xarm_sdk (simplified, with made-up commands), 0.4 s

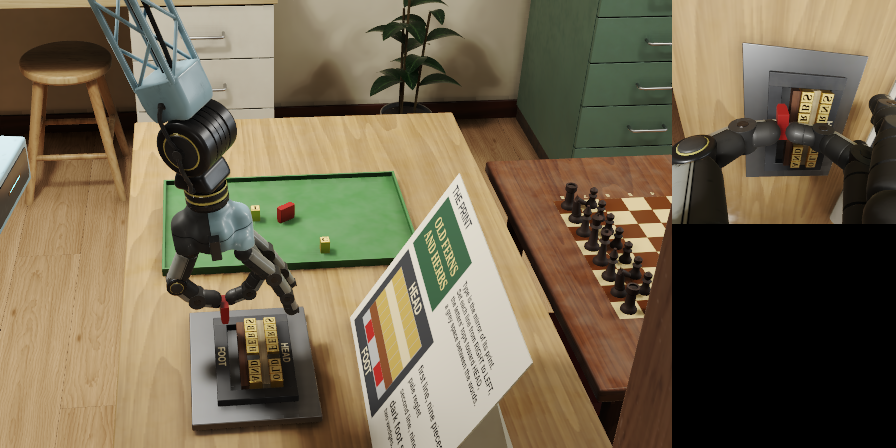R 525 -29 91, 10 2 -99, 97 21 10, 4, tips 0 -16 158, 30 99 175, 0 12 160, -30 94 176. Camera 698 -1245 1030, -1 84 -55, 100 3 3
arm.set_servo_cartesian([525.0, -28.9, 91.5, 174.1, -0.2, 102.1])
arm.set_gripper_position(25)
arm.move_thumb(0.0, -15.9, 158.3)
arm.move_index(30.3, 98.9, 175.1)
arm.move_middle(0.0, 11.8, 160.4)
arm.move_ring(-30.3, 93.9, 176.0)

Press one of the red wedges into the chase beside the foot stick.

arm.set_servo_cartesian([542.1, -107.5, 77.4, 174.2, 0.4, 99.1])
arm.set_gripper_position(0)
arm.move_thumb(0.0, -8.1, 153.3)
arm.move_index(30.3, 98.8, 175.2)
arm.move_middle(0.0, 0.2, 153.9)
arm.move_ring(-30.3, 94.9, 175.9)
